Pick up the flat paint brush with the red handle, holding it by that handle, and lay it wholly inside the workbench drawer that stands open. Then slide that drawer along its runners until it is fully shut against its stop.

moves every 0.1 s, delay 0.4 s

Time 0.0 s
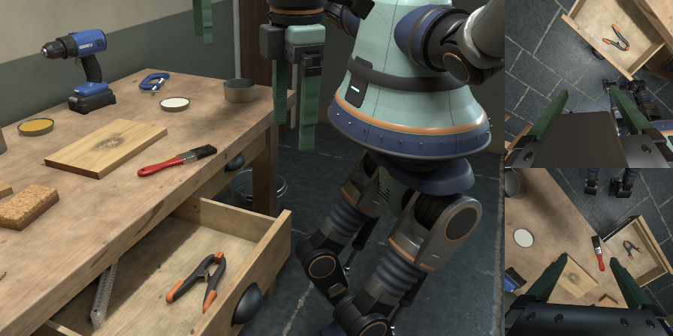C529 R473556495500600499531499405080e501508559 L513564385501600500468500595080e585508382

hold
R499502499499504501500
R498505498499510502500
R497510496497518503500
R496514494496526503500
R495517493494532504500
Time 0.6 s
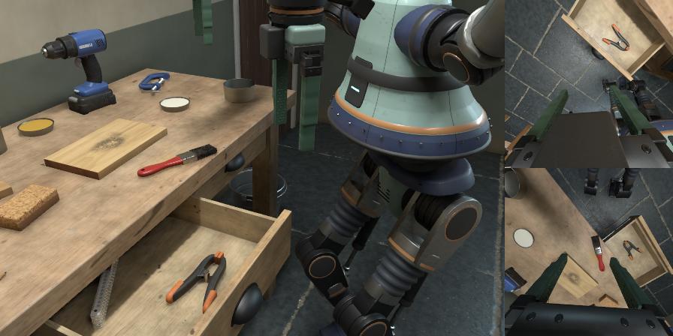C529 R473556495500600499530499405080e501508559 L513564385501600500468500595080e585508382

R493519491492536504500e503498506
R493520491491539504500
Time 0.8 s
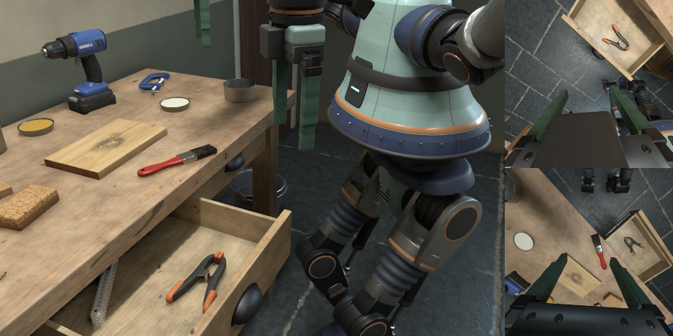C529 R472557494498600498521499402080e501508560 L513564385501600500468500595080e585508382

R494520491490540503500
R493520491489540502500
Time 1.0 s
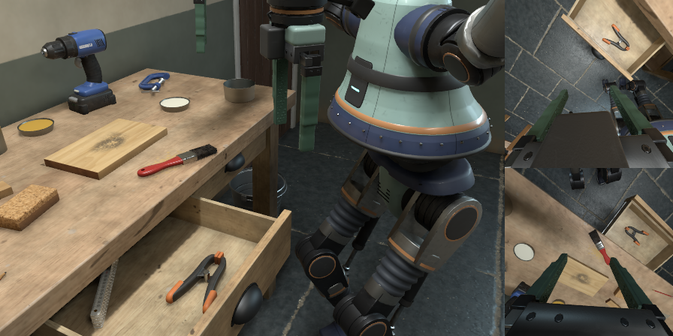C529 R471561493495600495500495400080e501509561 L513564385501600500468500595080e585508382

R493521491488540502500
R493520491487539501500e502496501
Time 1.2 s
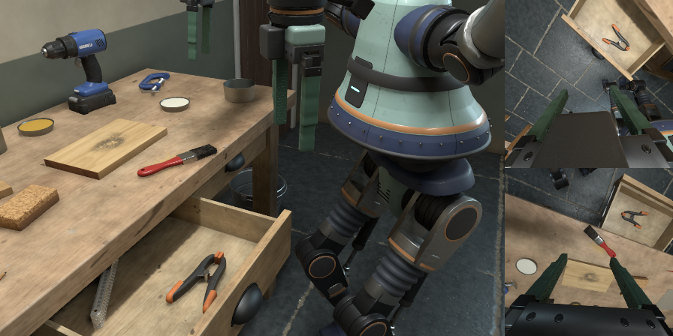C529 R470565491490599491473489404080e501508562 L513564385501600500468500595080e585508382

R493520491486538500500e503495500
R493520491485538500500
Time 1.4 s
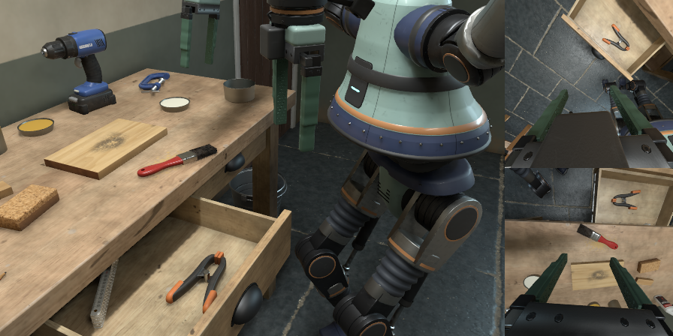C529 R469569489485598487446481418080e502508563 L513564385501600500468500595080e585508382

R494520491484538499500
R494519491482537498500
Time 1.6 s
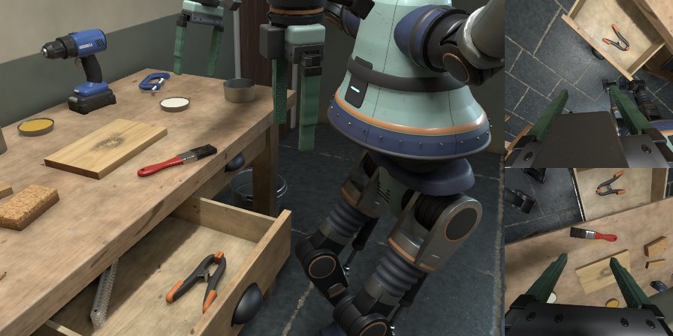C529 R467574487480597484425474439080e502508563 L513564385501600500468500595080e585508382

R493520492482537497500e495507499
R493520492481536496500e489516502
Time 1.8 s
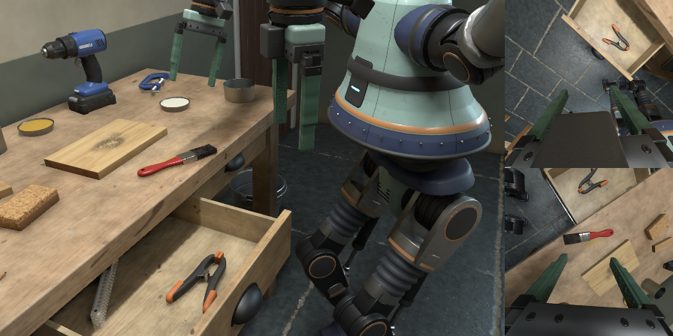C529 R466578485475595480411469465080e502507563 L513564385501600500468500595080e585508382

R493519491480536496500e489516501
R494518491480533496500e490518501
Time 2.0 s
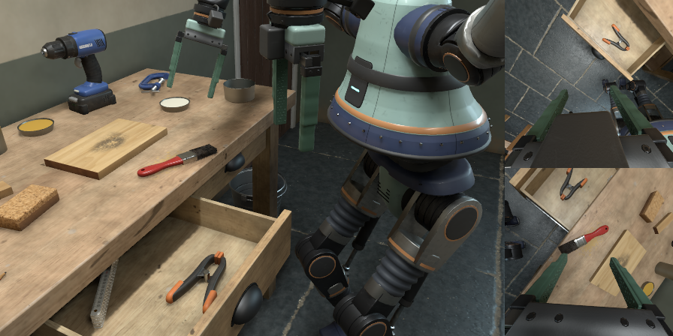C529 R464583483470592476405468495080e503506562 L513564385501600500468500595080e585508382

R495516492482529496500e490520502
R496513494484524496500e492516501
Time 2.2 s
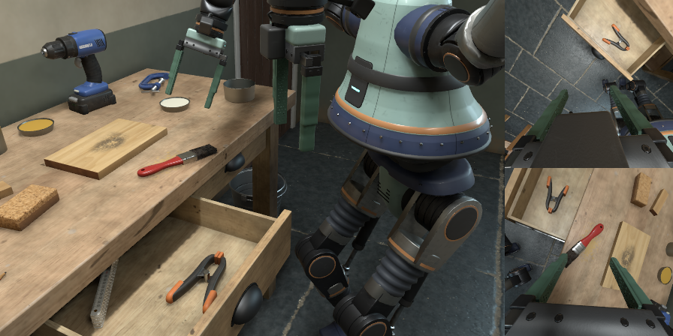C529 R463587481465590473407472525080e502508561 L513564385501600500468500595080e585508382

R497510496488518497500
R498506498493511498500
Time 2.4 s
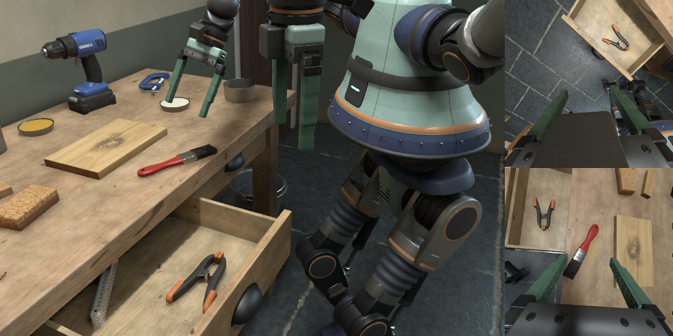C529 R461591479461587469417481552080e499511562 L513564385501600500468500595080e585508382

R499502499497504499500
hold
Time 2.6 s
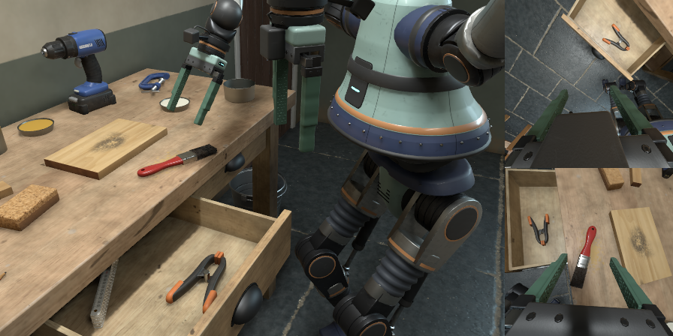C529 R460594477457584466428491569080e497516562 L513564385501600500468500595080e585508382

hold
R499502499500500500470
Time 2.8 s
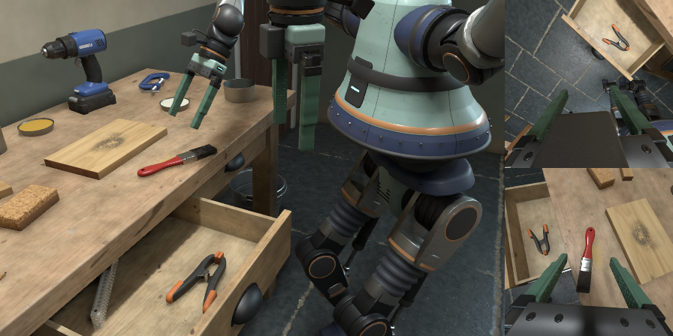C529 R460596476455582465437498577080e496518562 L513564385501600500468500595080e585508382

R494510496
R489520492
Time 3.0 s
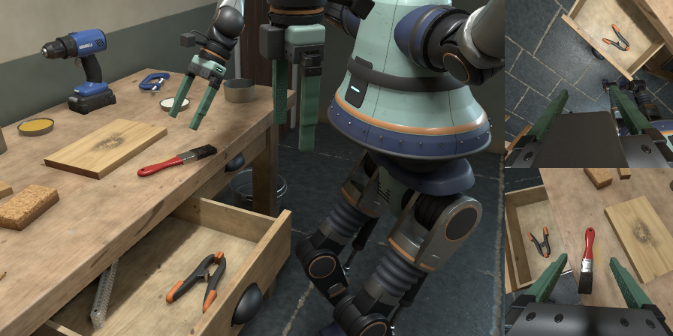C529 R460597476455582465438500578080e495519562 L513564385501600500468500595080e585508382

R484529487
R481534484e490521476
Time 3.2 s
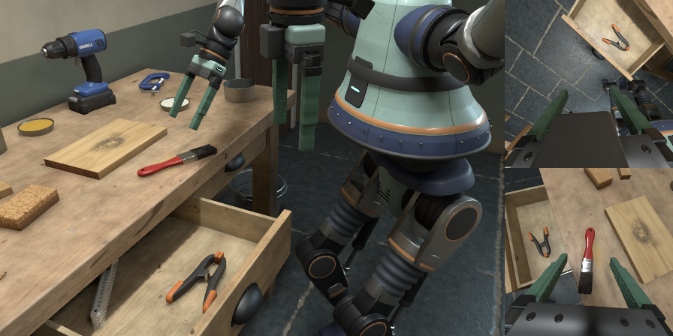C529 R460597476455582464438500578080e495519562 L513564385501600500468500595080e585508382

R483533486
R487529489e492526486
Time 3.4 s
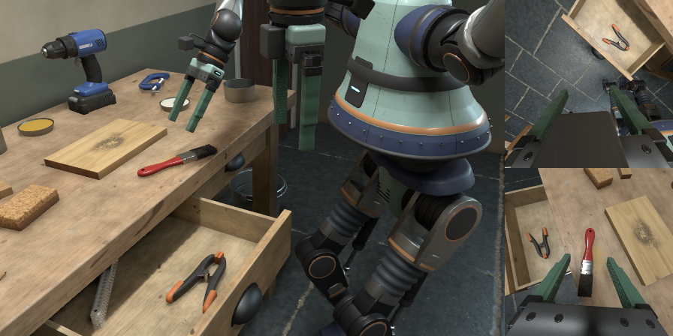C529 R458599475455582465438500578064e495520561 L513564385501600500468500595080e585508382

R491523493e493527493
R494517496
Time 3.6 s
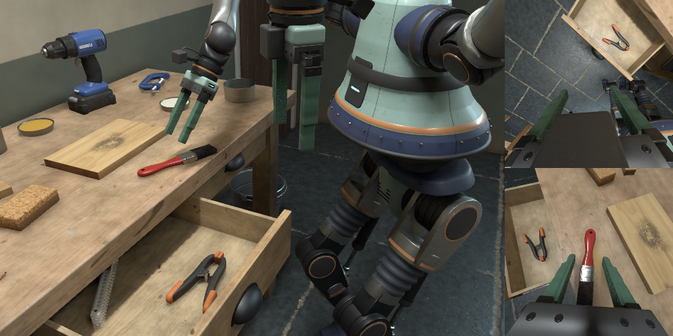C529 R454606472455582465438500578050e493524557 L513564385501600500468500595080e585508382

R497508498
hold
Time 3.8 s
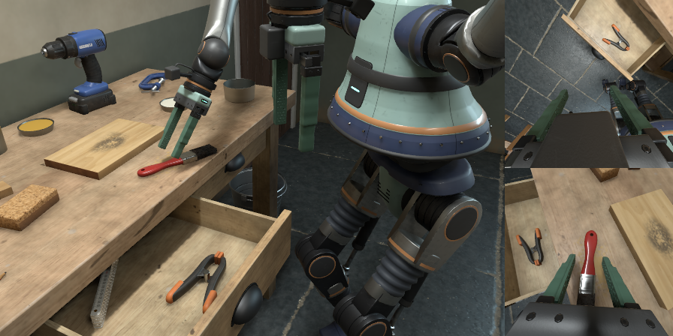C529 R451613469455582465438500578050e491529552 L513564385501600500468500595080e585508382

R500500500
hold
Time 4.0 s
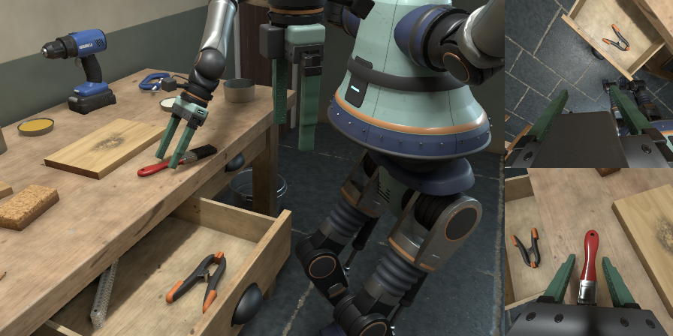C529 R449618468455582465438500579050e489535550 L513564385501600500468500595080e585508382

R500500500500500500460
R500500500500501500460
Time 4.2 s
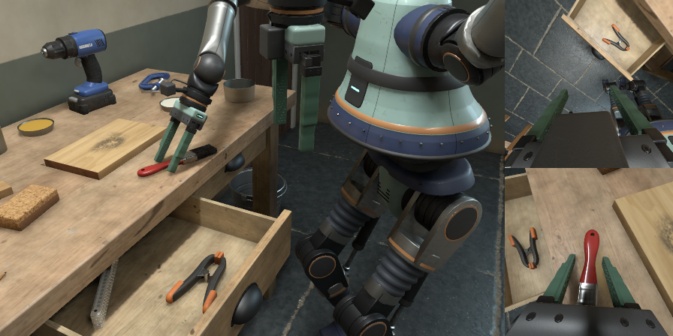C529 R449619467455582465438500578050e489537550 L513564385501600500468500595080e585508382

R500500500500501500460
R500500500500500500463
hold
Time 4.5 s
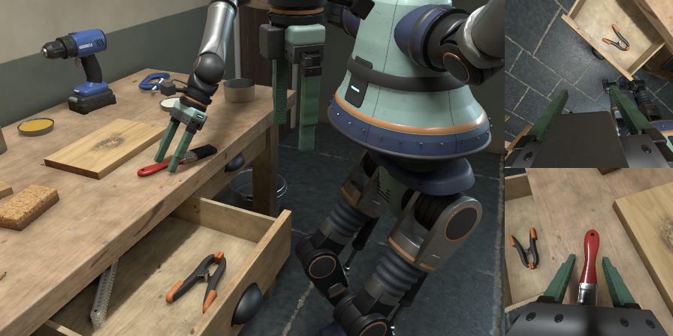C529 R449620467455582465438500578050e489537550 L513564385501600500468500595080e585508382

hold
R501498499
